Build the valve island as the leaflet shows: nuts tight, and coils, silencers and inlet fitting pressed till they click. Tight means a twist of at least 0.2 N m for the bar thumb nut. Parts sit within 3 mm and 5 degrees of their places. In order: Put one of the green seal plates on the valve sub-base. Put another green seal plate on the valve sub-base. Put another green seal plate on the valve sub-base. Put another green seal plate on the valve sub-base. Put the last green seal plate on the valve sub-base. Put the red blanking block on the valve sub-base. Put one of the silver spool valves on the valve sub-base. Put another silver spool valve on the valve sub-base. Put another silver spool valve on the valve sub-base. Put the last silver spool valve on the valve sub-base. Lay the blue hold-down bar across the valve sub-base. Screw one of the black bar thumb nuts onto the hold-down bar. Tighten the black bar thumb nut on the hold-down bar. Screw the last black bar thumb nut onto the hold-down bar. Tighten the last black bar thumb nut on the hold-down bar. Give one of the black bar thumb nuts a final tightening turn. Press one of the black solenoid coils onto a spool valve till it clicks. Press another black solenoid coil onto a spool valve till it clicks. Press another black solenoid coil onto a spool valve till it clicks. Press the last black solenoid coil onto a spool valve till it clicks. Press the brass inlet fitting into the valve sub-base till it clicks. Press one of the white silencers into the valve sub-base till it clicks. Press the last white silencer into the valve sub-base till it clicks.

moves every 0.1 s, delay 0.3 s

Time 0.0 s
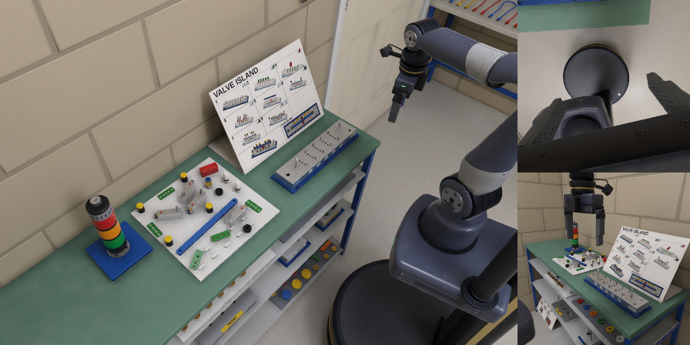C549 R601704481499600499551501586110e638622409

hold
B501503499
B504510496
B508519492
B513529487
B517537484
B520545480
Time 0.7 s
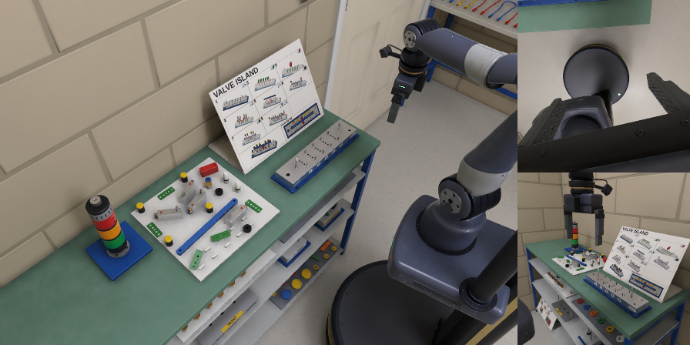C549 R599704479499600499552501586110e635622406

B522550478
B525556476
B527559474
B528562473
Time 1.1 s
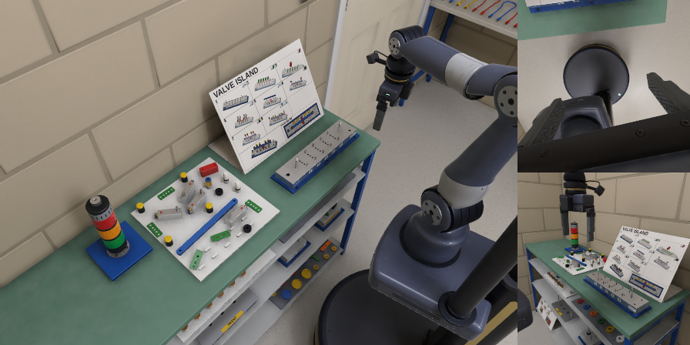C549 R588704471499600499556501583110e623622398

B528562473
B528561473
B526557475
R501500501 B524553477
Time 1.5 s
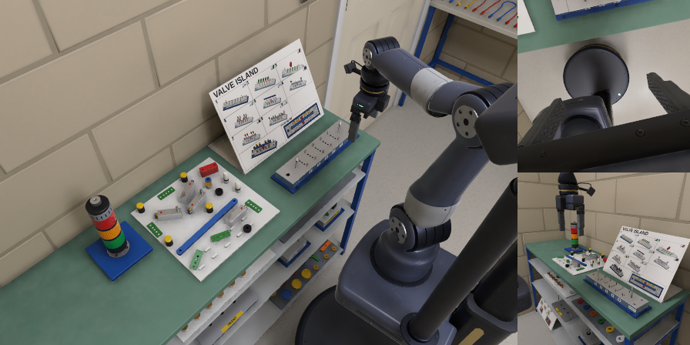C549 R570704460499600499562501578110e600622385

B521548479
B518541482
B515533485
B511525489
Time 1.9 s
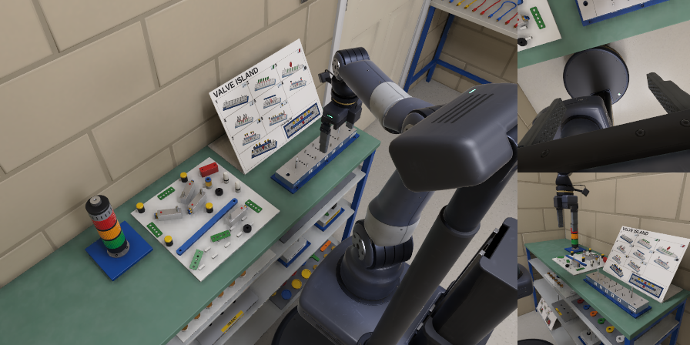C549 R552704450499600500568501573110e575622373

B507516493
hold
hold
hold
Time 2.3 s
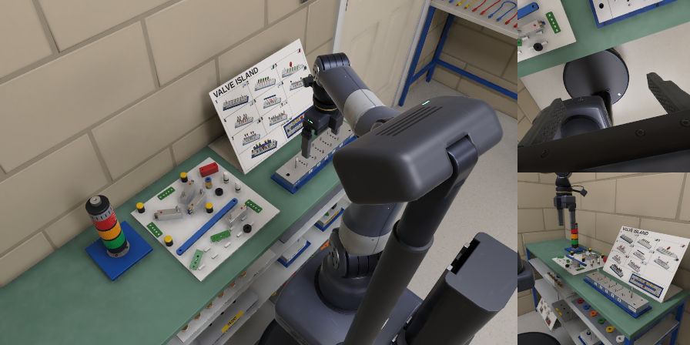C549 R542704445500600500571501571110e561622366

hold
R498500500500500500460
R492504499500500500460
R482508497500500500460
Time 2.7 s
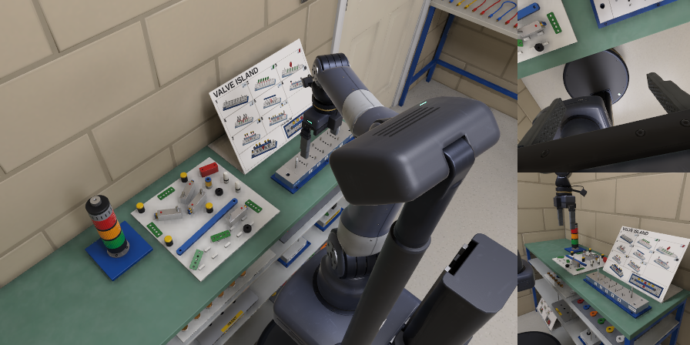C549 R542704445499600500571501570110e559622366

R466515494500500500460
R453520493500500500460
R446523492500500500460
R443525491500500501461
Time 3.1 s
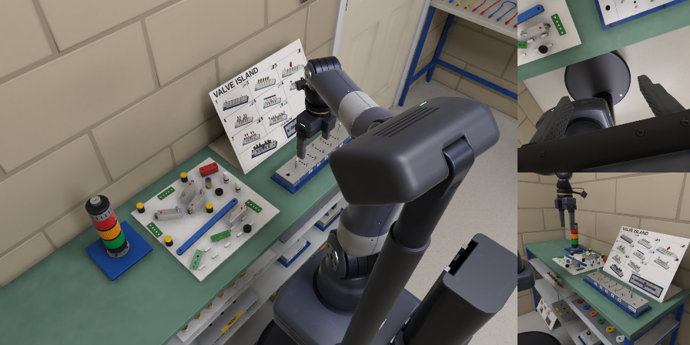C549 R536706444500600500571501570084e559622367

R442525490
R441526490500501501500
R441526490
R441525490
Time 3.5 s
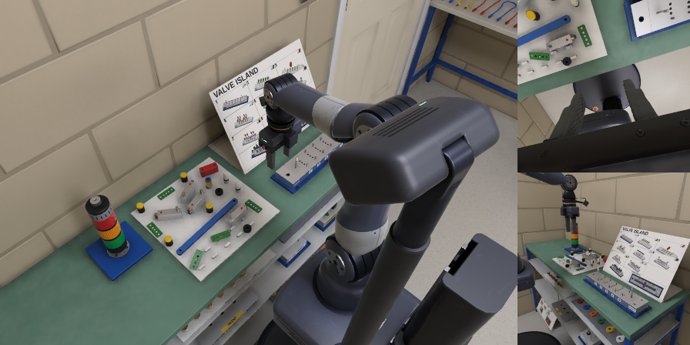C549 R510718440500600500571500570044e554622378

R440525490
R440525490
R442525491
R442525491
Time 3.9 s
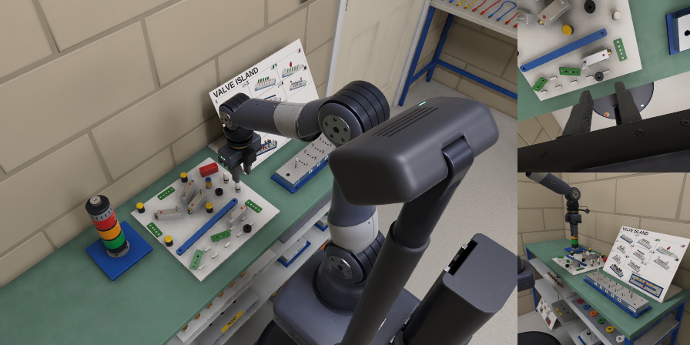C549 R487728436501600500572500570032e543624387

R442525490500501501500
R443525490
R444525491
R446525491
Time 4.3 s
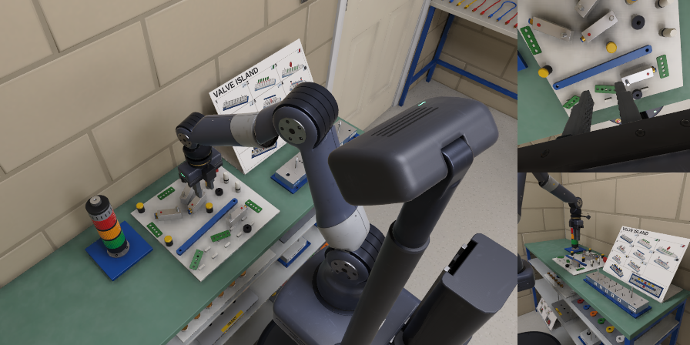C549 R462739431501600499572500569032e524631395

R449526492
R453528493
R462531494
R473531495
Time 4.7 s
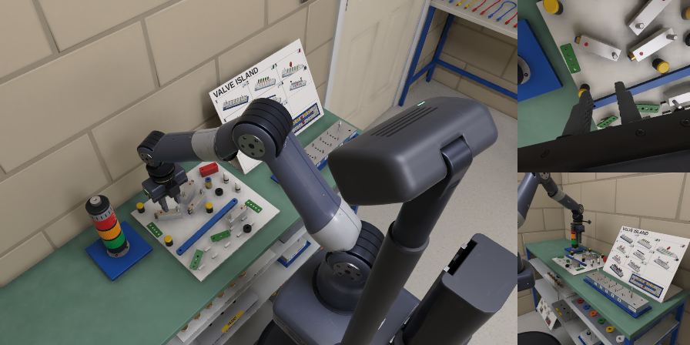C549 R436751427501600499572500569032e500647398

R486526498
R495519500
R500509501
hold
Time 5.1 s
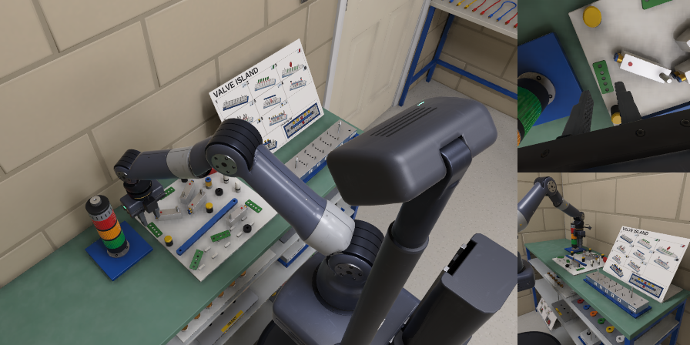C549 R423764424501600499572500569032e489659399

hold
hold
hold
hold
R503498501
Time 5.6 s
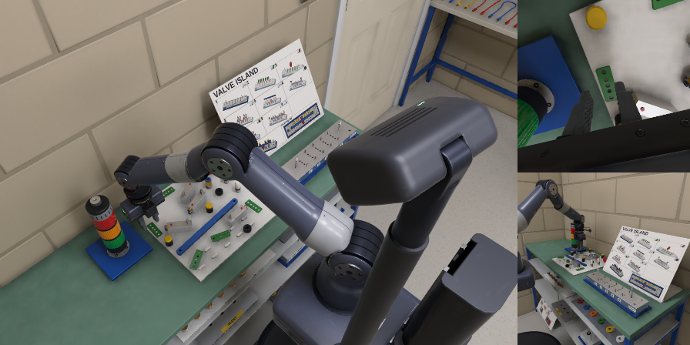C549 R423767425500600500572500569032e488661400

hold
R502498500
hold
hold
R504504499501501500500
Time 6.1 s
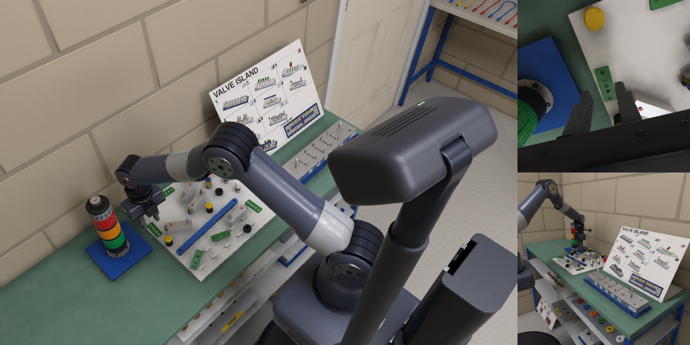C549 R423767425500600500572500569032e489660400

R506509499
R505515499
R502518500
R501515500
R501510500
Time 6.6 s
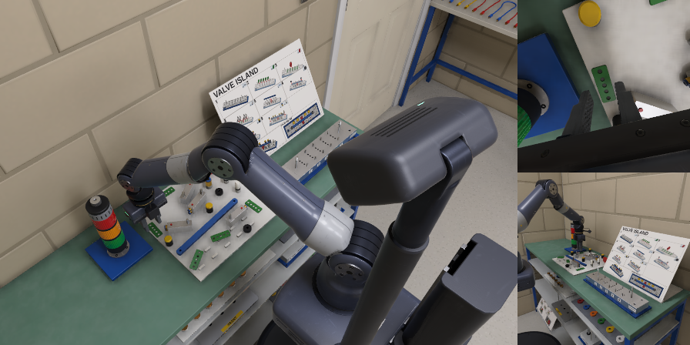C549 R424770424500600500573500568032e488660400

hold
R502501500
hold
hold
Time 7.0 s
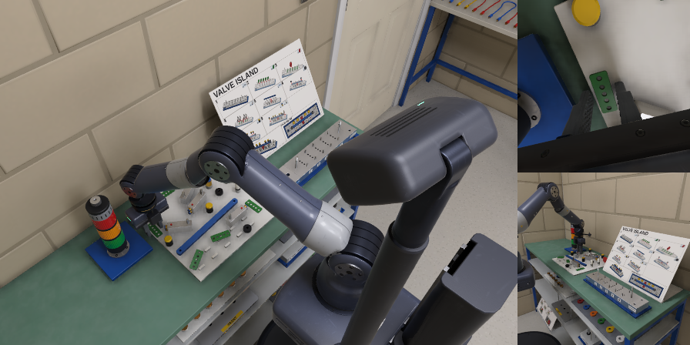C549 R424775424500600500573499568032e486664400

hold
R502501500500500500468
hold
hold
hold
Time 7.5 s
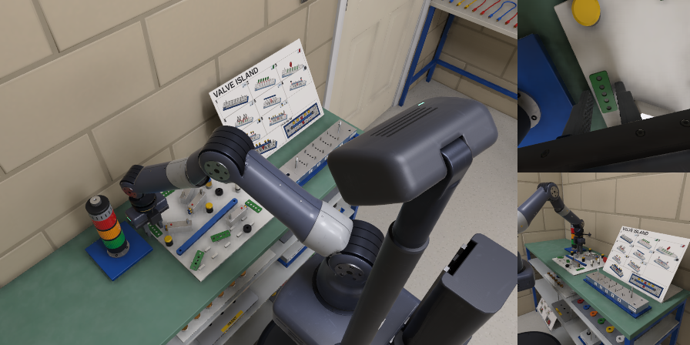C549 R424775425500600501573499568031e486664400

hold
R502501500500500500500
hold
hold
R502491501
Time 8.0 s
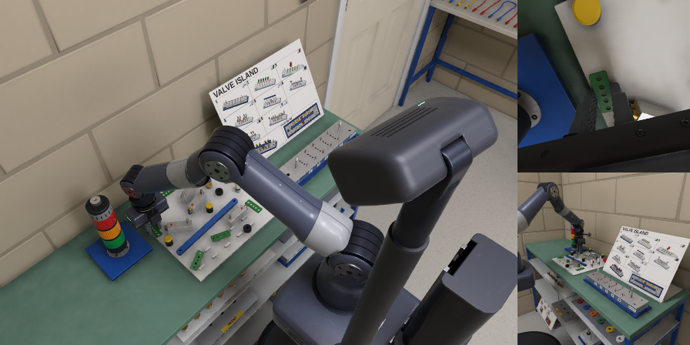C549 R424775424500600500573500568021e486664401

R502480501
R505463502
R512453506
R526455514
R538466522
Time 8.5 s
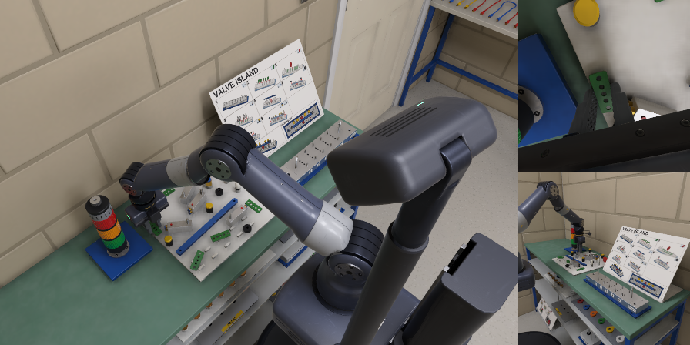C549 R425772425500600500573500568021e488662400

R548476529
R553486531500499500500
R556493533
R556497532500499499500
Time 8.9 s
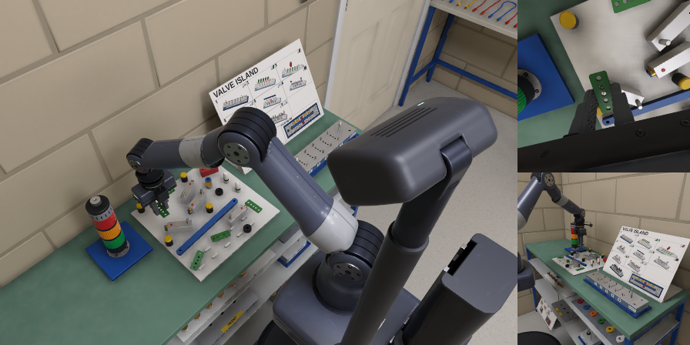C549 R434754430500600500573500568021e499649400

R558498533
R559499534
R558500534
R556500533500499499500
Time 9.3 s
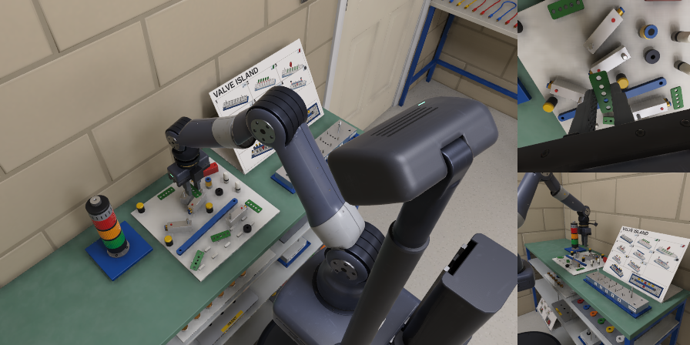C549 R457750444499600500572500569021e513640405

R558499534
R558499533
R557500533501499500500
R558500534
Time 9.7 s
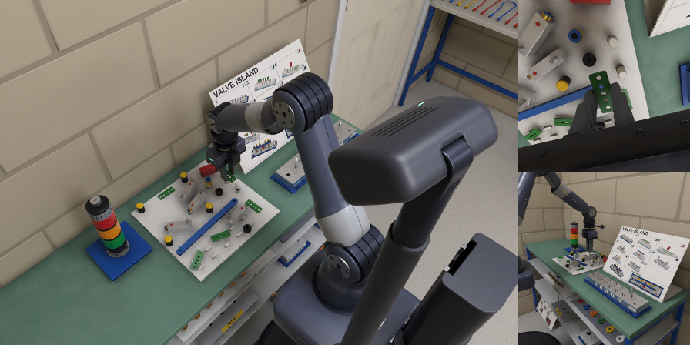C549 R482750459500600500572500570021e525637410

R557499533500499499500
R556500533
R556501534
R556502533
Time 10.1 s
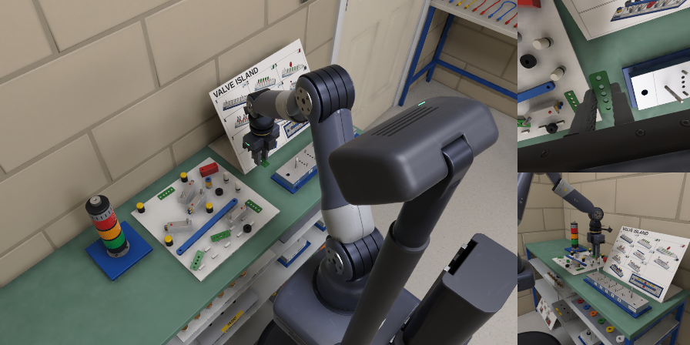C549 R507750474499600500571500571021e536636416

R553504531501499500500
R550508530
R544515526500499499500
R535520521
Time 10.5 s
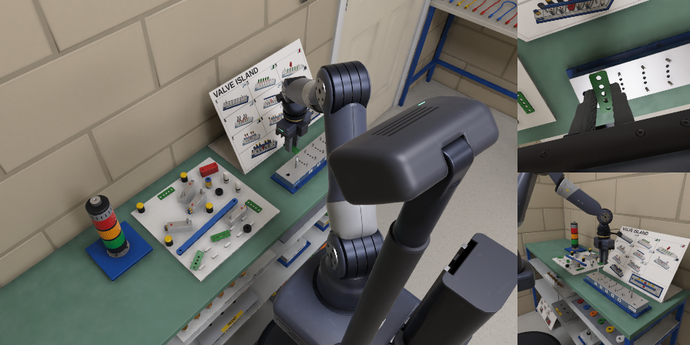C549 R531750488500600500570501571021e546639424

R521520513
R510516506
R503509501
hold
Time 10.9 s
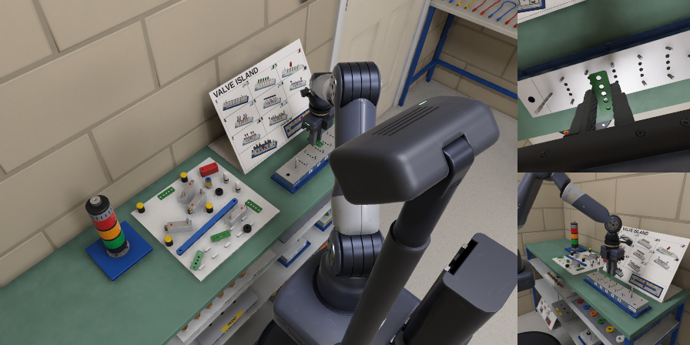C549 R552758500500600500569500572021e555647435

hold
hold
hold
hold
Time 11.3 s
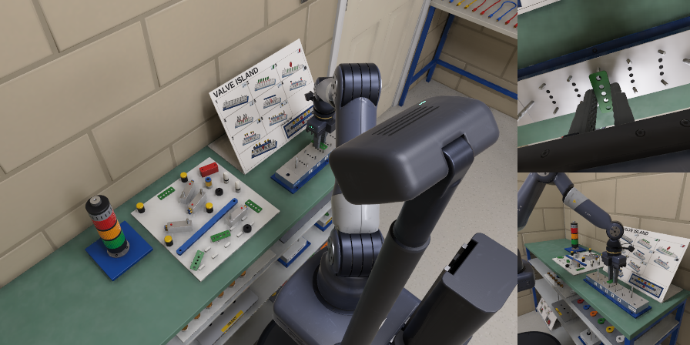C549 R553761501500600500569500572021e555648436

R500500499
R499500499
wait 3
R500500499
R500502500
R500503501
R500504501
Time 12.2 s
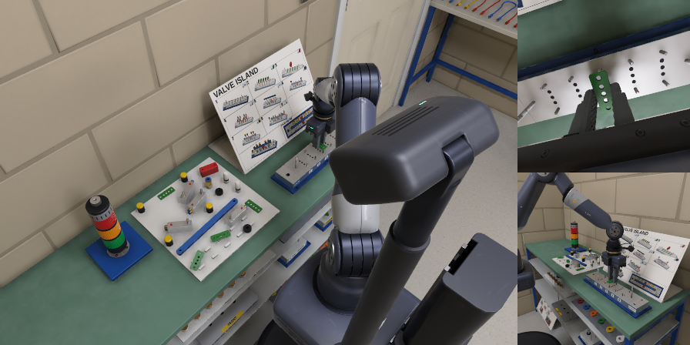C549 R553761501500600500569500572021e555648436

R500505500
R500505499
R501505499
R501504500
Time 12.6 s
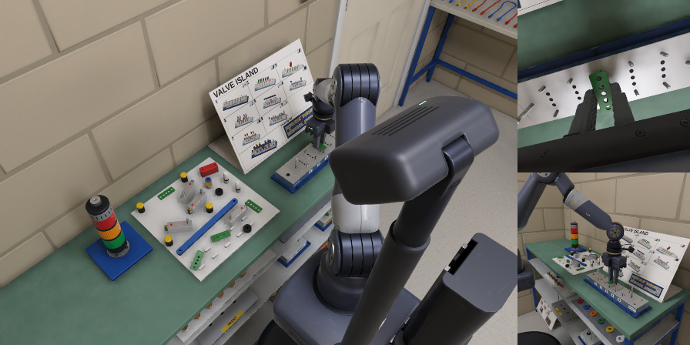C549 R552762501500600500569500572021e555649437

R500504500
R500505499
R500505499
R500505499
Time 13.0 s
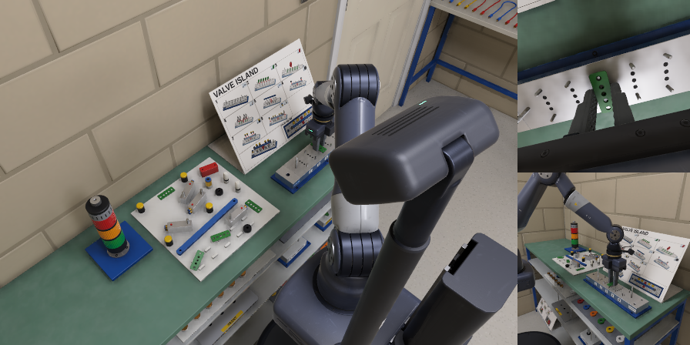C549 R553765501500600500569500572021e555650438

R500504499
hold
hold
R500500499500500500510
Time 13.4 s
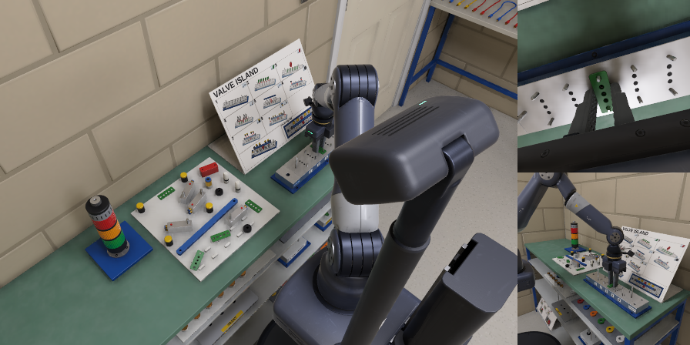C549 R553767501500600500569500572021e555651439

R500500499500500500506
hold
hold
hold
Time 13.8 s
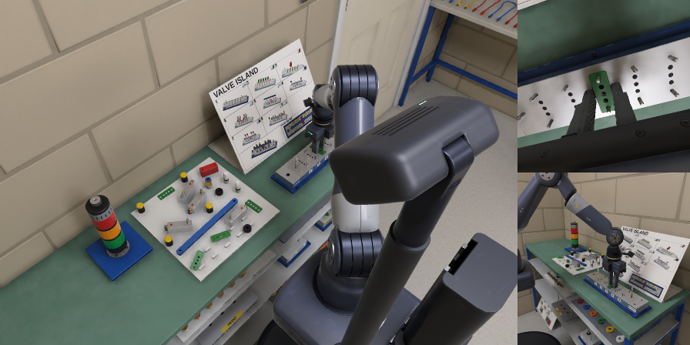C549 R552768501500600500569500572027e555651439

hold
R500490500
R499479498500500500505
R490468489
R479464478
R469470467500499500500
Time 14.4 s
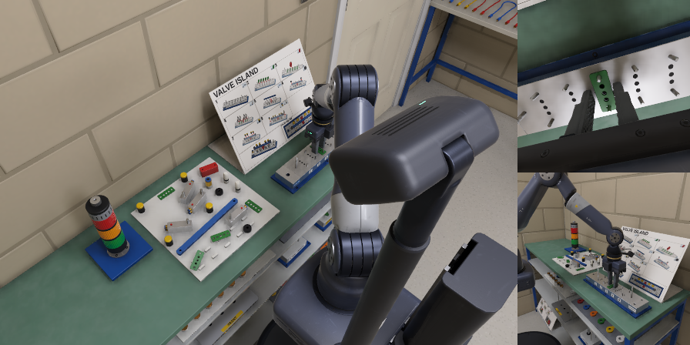C549 R552766501500600500569500572027e555650439

R462481460
R457489456500499500500
R456494454500499500500
R455498453
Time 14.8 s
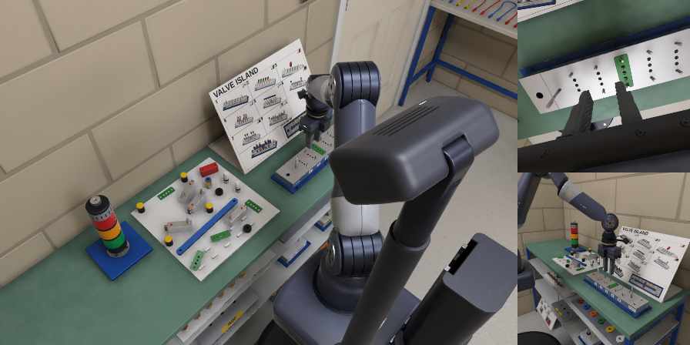C549 R544753493500600500569500573032e552641428

R455501454500499501500
R455505454
R458509457499499501500
R461517460
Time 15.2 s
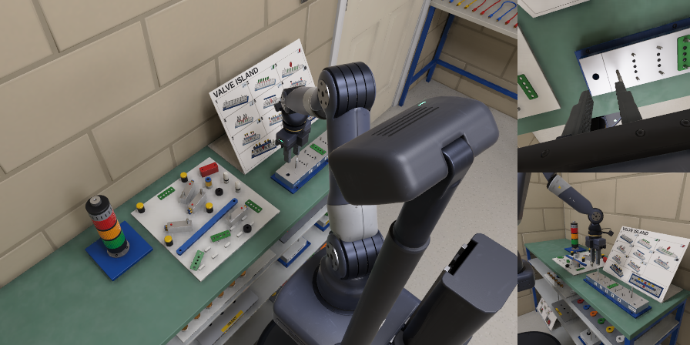C549 R526750473501600501568499573032e544633414

R466524465500499501500
R474532474
R482536482
R491531491499499500500
